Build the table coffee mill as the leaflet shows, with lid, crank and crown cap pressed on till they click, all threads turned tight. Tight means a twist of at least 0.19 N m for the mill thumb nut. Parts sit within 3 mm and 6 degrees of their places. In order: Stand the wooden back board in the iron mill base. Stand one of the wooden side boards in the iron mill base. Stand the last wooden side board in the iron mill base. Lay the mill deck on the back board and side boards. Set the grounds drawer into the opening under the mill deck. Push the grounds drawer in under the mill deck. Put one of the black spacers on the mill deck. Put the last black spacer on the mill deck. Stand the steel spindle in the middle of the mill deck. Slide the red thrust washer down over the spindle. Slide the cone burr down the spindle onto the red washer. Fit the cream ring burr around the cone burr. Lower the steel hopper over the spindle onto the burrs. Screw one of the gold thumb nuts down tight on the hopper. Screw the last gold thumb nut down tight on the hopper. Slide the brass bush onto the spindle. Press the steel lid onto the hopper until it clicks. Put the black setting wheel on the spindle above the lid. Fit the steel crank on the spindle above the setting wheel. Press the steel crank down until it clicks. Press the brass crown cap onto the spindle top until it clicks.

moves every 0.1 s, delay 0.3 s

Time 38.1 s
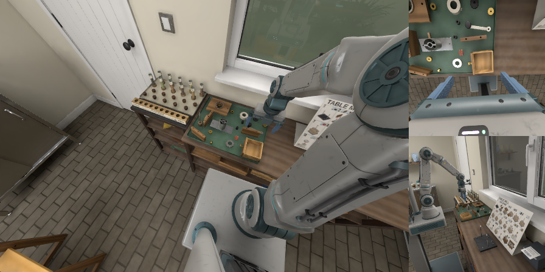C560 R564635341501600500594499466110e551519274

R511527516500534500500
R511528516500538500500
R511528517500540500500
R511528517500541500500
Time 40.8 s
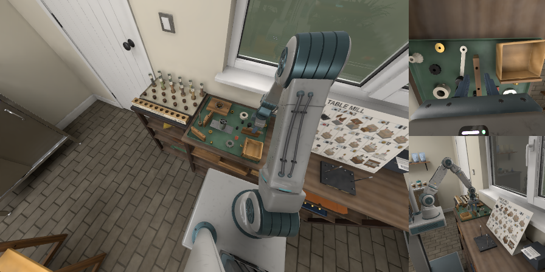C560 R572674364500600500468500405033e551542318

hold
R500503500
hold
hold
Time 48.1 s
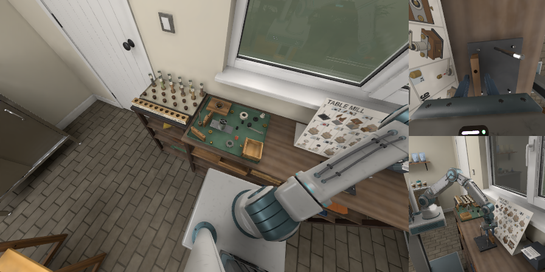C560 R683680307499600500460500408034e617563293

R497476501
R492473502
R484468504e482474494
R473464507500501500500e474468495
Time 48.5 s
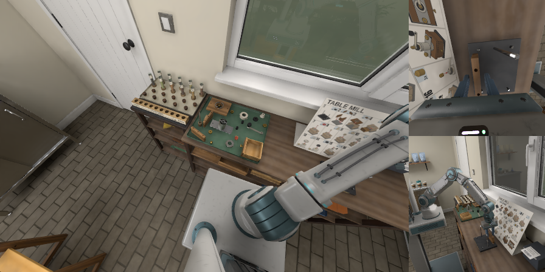C560 R683676307499600501460500408034e617561292

R463459510501502500500
R454456513500502501500
R448460514500503501500
R442468516500503501500
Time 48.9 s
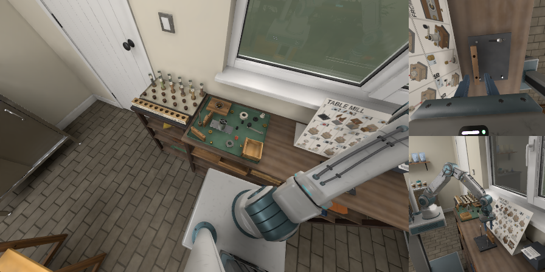C560 R677664308499600501460500408034e609551291

R438480519500503500500
R435488520499503500500
R434496521499503501500
R434499521499503501500
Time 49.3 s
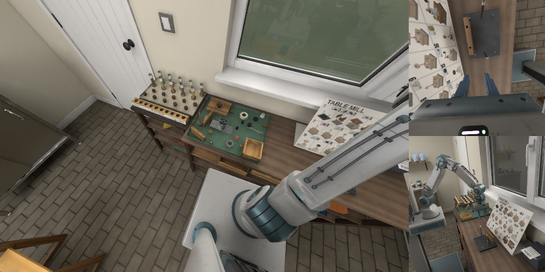C560 R657648314499600501456501410034e591536289

R435500521500503501500
R434500521500503500500
R434500521500504500500
R434500521500504500500
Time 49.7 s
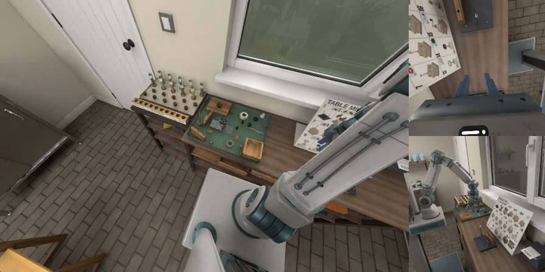C560 R631645322499600501453500412034e575527287

R435500520500504501500
R435500519499503501500
R435500519499503501500
R434500519500504500500
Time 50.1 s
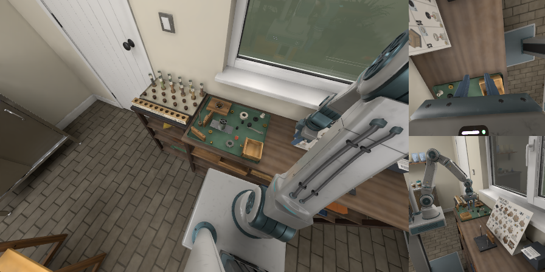C560 R604645331500600501448501414034e562523285

R433500517500504500500
R433500515500503500500
R433500514500503500500
R433500513500503500500
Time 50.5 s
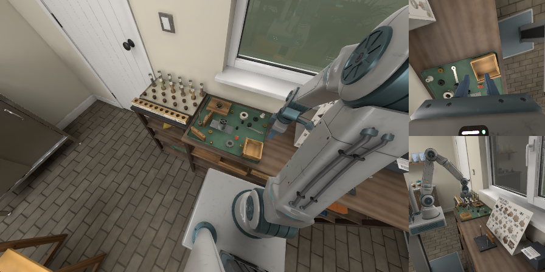C560 R577645339500600500444500417034e552522284

R433500511500503501500
R433501510500503501500
R434506510500503500500
R435513511500503500500
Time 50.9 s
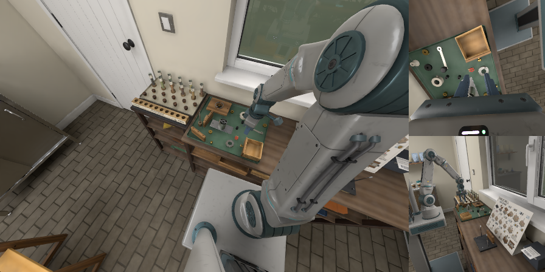C560 R550645345500600500441501420034e544522284

R439524511500503500500
R445531512500503500500
R454536511
R463536510500502501500
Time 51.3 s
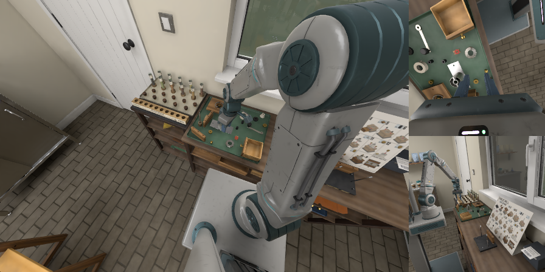C560 R523648349500600500437501422034e534524289

R472531507
R477525506
R484518505
R489513503
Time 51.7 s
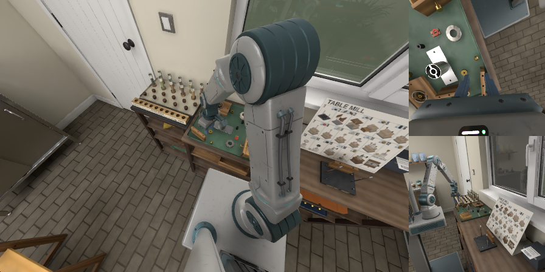C560 R503661353500600500435500424034e521533301

R495506502
R498502501
R500500500500501500500
hold
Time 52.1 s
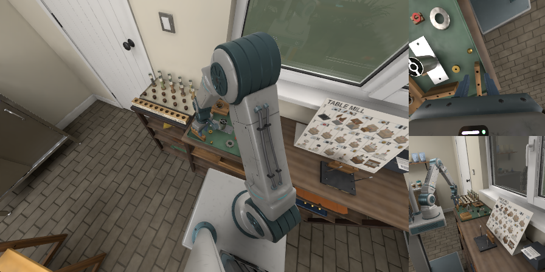C560 R496670355500600500434500425034e515539307

hold
hold
hold
R495502506
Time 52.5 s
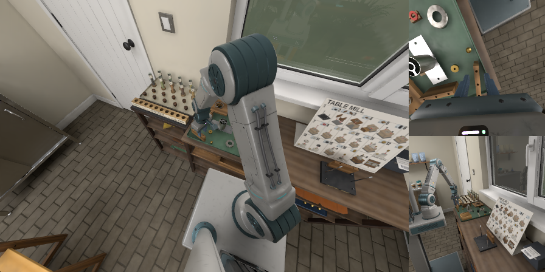C560 R495670355500600500434500425034e515539307

R489504511
R485509513
R487512511
R492518507501499500500
R497521504
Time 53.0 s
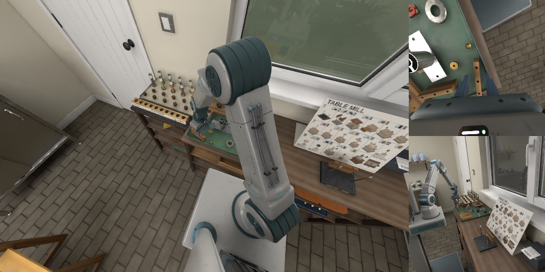C560 R492671358500600500433500425034e513541308

R499520501
R500515500
R500508500
hold
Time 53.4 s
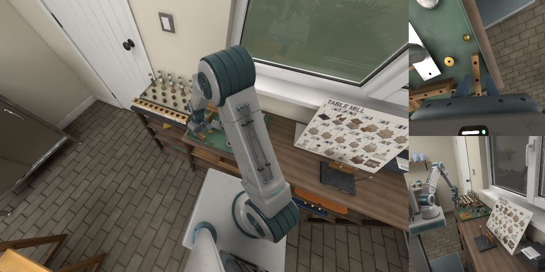C560 R489679360500600500434500425034e510547313

hold
hold
hold
hold
hold
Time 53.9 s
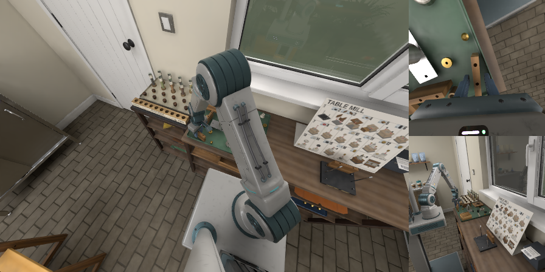C560 R489682360500600500434500425034e508549315

R501500500500500499466
Re502500502
hold
R500500500
R500496499
R500488499
R504482499500501501500
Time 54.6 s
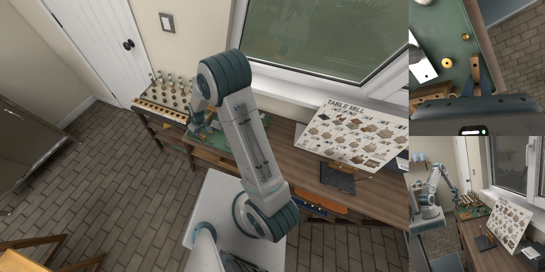C560 R489682360501600500434501425013e509549315

R509480496
R520481492499503500500
R532480489500504500500
R544478485500506500500
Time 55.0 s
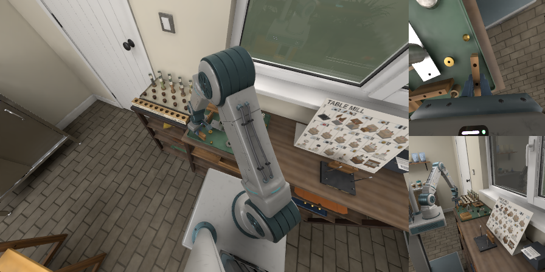C560 R490678360500600501434501425013e510547313

R553474481500508500500
R558471479499509500500
R560470478499510500500
R560470478499511500500
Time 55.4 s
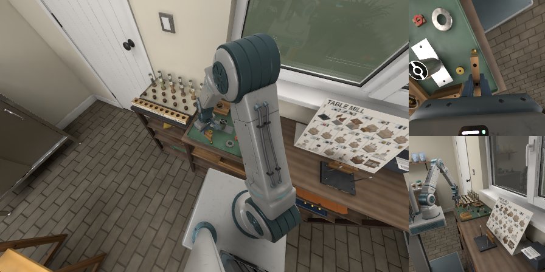C560 R501670356500600501430500429013e518538307

R560471478500512499500
R560472480500512499500
R562475482499512500500
R565481487499513500500
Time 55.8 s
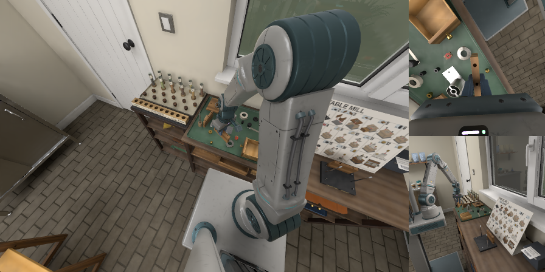C560 R525658348499600500421500439013e532528296

R568488492500513500500
R569493493500512499500
R569497490500511499500
R567499484500512499500
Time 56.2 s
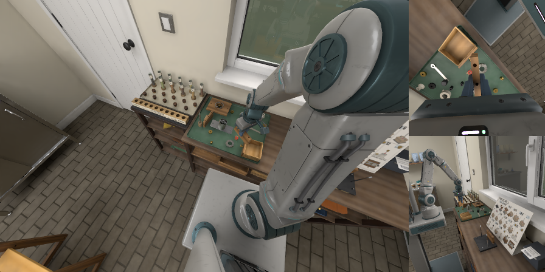C560 R550648341500600500411500454013e542521284

R566500479500515500500
R565499474500516500500
R564500471500516499500
R563500469500515499500
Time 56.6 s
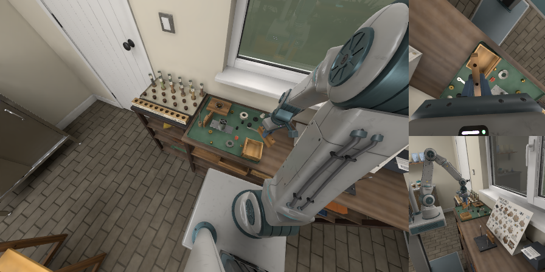C560 R578646336500600500405500469013e550521284

R562500468500514499500
R563500468500513500500e528507504
R563500469500513500500e531509505
R564501471500513499500
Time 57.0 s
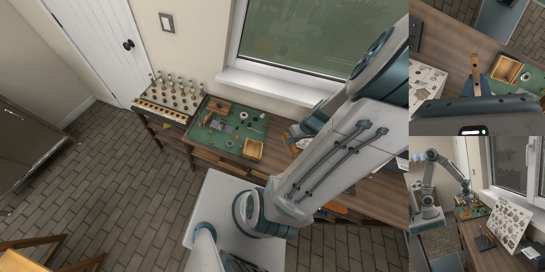C560 R604646325500600500400500491013e558523285

R564502474500512499500
R565502475500512499500
R567503476500511500500
R567503477500511500500
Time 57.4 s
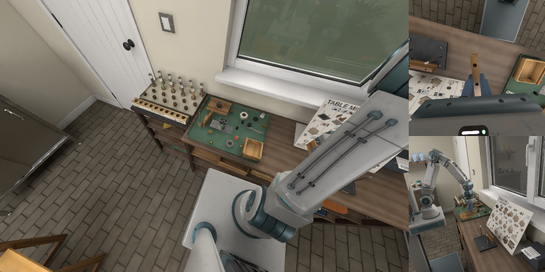C560 R630646312500600500400500509013e570526288

R566504478500510499500
R561503479500509499500
R555503481500508499500
R548502484500506499500
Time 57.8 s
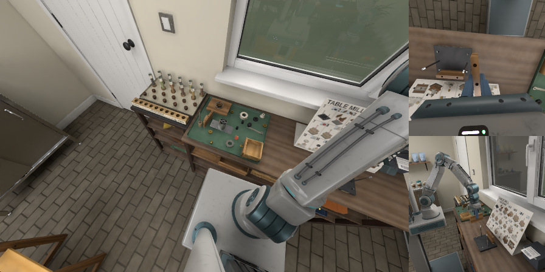C560 R653647303500600500403500523013e587535292

R539502487500505499500
R530501489
R521501492500502500500
R512500496
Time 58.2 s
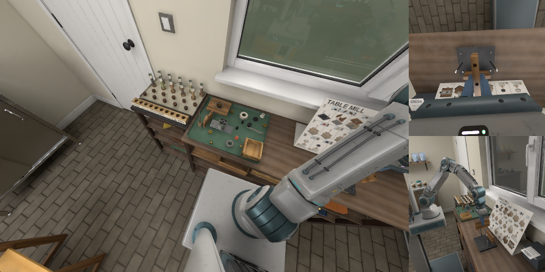C560 R679649294500600500407500536013e602546293

R505500499500501500500
hold
hold
hold
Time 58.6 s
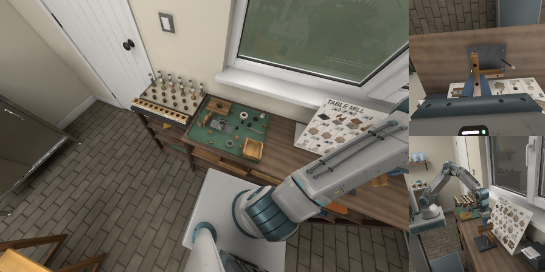C560 R689649291500600500408500539013e609551291

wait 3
R503502498
R506504496
R507505496499500500500
R506504496
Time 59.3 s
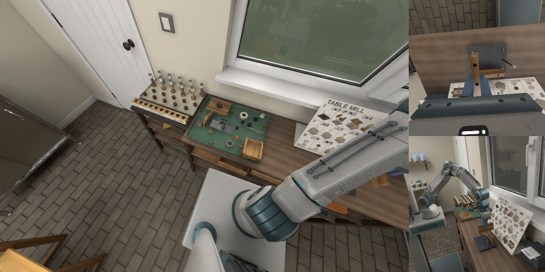C560 R689649291500600500408500539013e609551291

R504504498
R502505499
R500506500
R499505500
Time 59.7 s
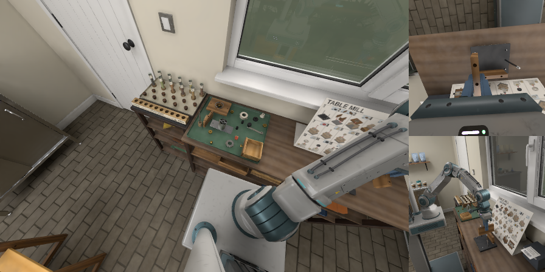C560 R691651289500600499408500539013e611554291

hold
R500501500
hold
hold
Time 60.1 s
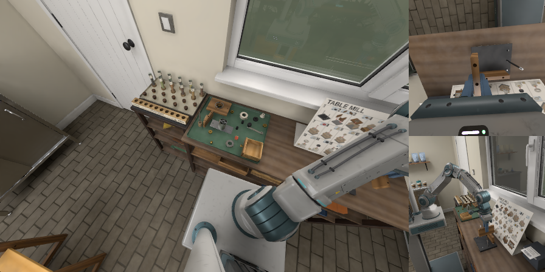C560 R692653289500600499408500539013e612555291

R500507500
R500514500
R500521500
R500522500
R500524499
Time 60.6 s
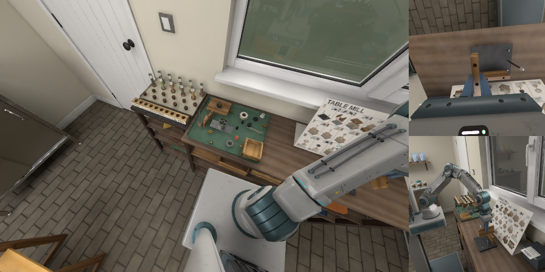C560 R692654289500600499408500539013e613555292

R500523499
R500524499
R500523499
R500522499
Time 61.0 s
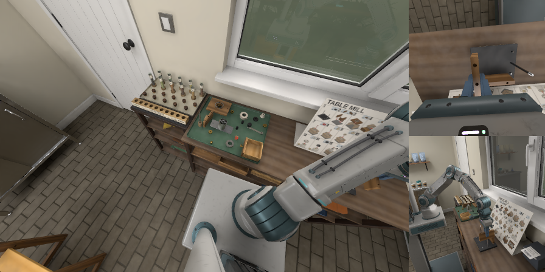C560 R692663289500600499408500539013e615559292

R500518499
R500514499
R500511499
R500510499
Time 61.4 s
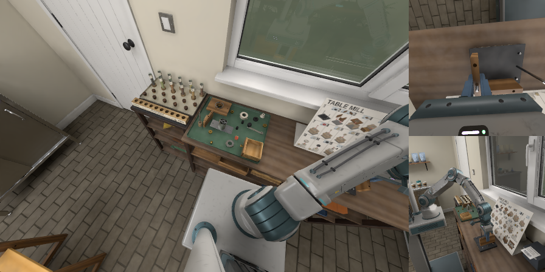C560 R692673289500600499408500539013e618564293

R500509499
R500506499
hold
hold
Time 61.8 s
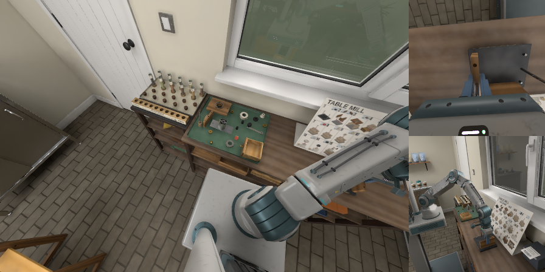C560 R692678289500600499408500539013e620567293

R500502499500500500521
hold
hold
R500499501
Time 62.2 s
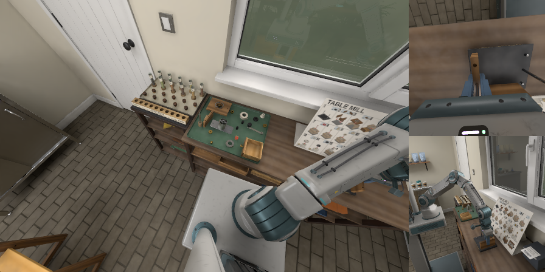C560 R692679289500600499408500539018e621568293

R500494501
R500486501
R500473500
R499462500e489479495
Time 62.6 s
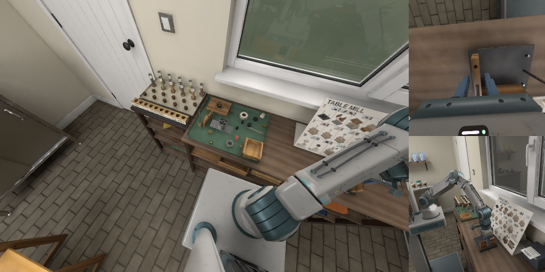C560 R692680289500600499408500539034e621568293

R500458500e488477494
R500461500
R499469500
R498478501500498501500
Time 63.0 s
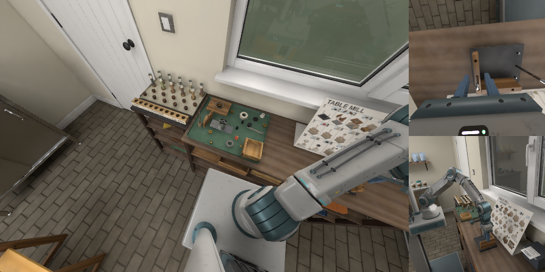C560 R692668289500600500408500539034e618563293

R496486502
R494493504500498500500
R491496505
R490497506500498500500
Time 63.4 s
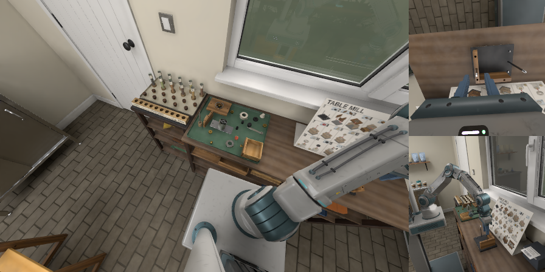C560 R691656289500600499407500538034e614556291

R490499506500497500500
R490500506500496500500
R490499506500496500500
R490499506500496500500
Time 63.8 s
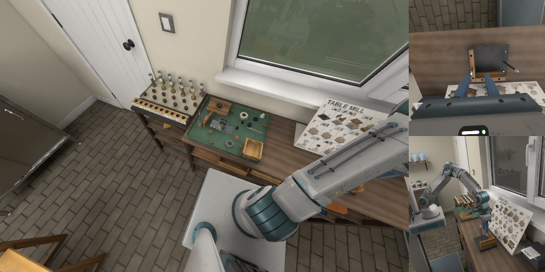C560 R688655291500600499407500536034e611553292

R490500506500496500500
R489500506500496500500
R489499505500496500500
R490499506499496500500
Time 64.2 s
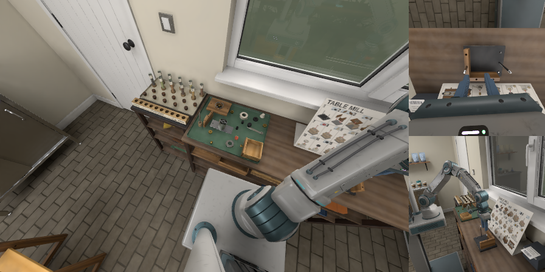C560 R684655294500600499405500530034e608551292

R487500508499495501500
R482500511500493501500
R472500516500490500500
R461500522500486500500
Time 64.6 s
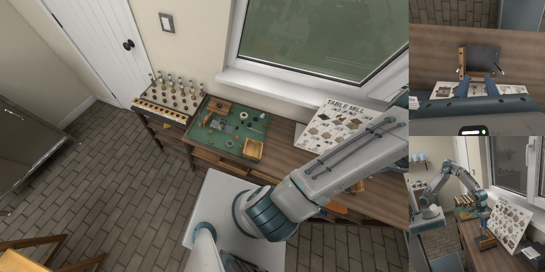C560 R680654296500600499403501525034e605548293

R450500529500481500500
R443500533500478500500
R439500534500475500500
R438500535500474501500
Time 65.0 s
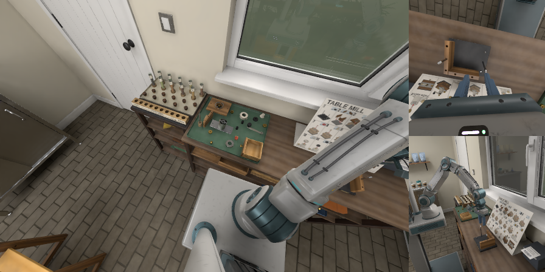C560 R667655303500600499400500509034e598544295

R439500535500473501500
R440500535500472500500
R439500535500471500500
R439500535500470501500
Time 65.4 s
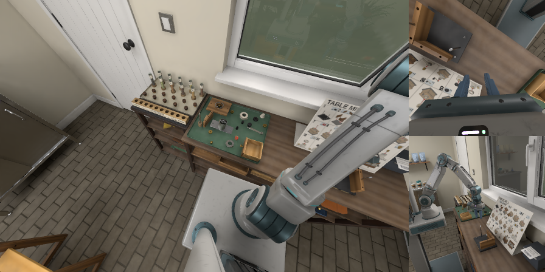C560 R646655315501600499402501479034e584535295

R440500535500470501500
R440501535500469500500e479495501
R439500535500469500500
R440500535500469501500
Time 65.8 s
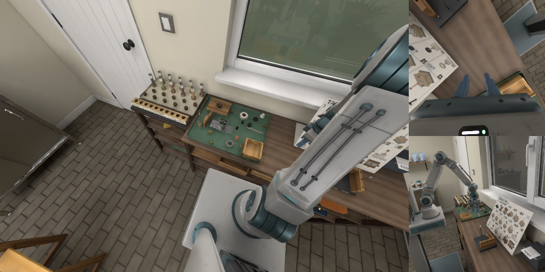C560 R619655332501600499422500438034e572530296

R440500535500469501500
R440501535500469501500
R440500535500469500500
R440500536500469500500
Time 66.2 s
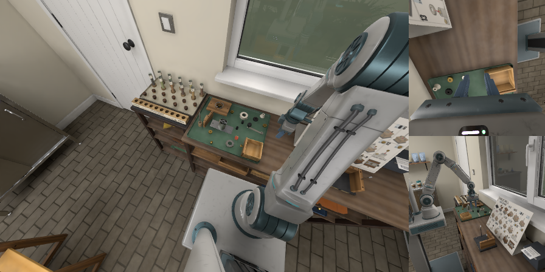C560 R594655346501600499456500410034e563529297

R440500536500470501500
R440500536500470501500
R440501535500471501500
R439501535500472500500
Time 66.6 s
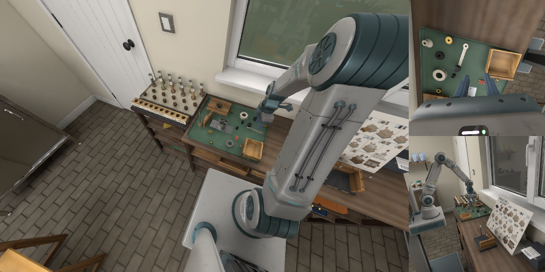C560 R572655359501600500492500400034e555530302

R440500536500473500500
R440500536500473501500
R440501535500474501500
R440504534500475501500
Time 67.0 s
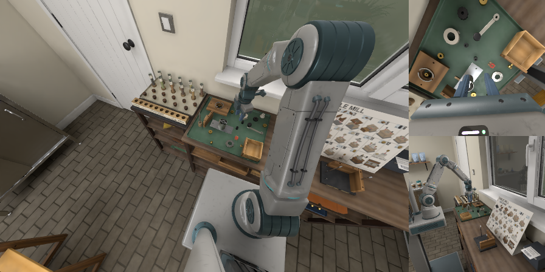C560 R545655375501600499537499407034e548535309

R446511531501476500500
R456521526501478500500
R469529519500481500500e491530524
R482532511500486501500
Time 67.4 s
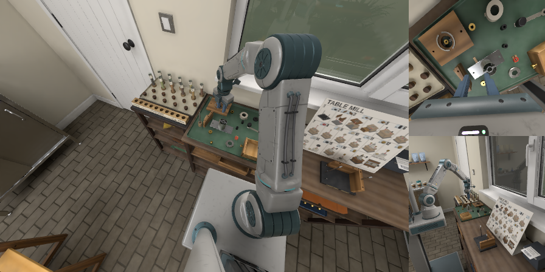C560 R520656389500600499568499426034e540543319

R492528506501490501500
R498521502501494500500
R499512501500497500500
R501506500500499500500
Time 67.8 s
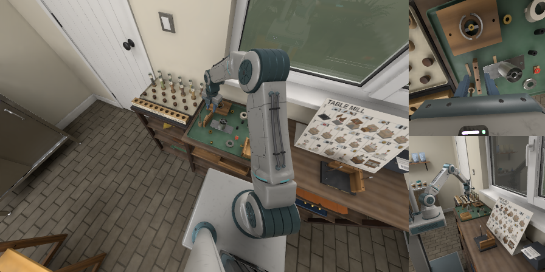C560 R509667395500600499583499445034e535555329

hold
hold
hold
hold
